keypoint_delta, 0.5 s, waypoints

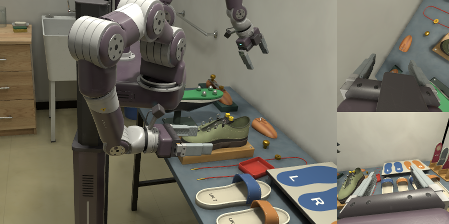R 131 483 823, 96 7 27, 28 -8 -96, 94. L 410 430 1428, 56 82 13, -63 52 -58, 94. Base. Camera 1563, 4 44 89, 100 -10 0

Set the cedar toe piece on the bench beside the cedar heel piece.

R500500500 L506561527530492561546449418 B501500500
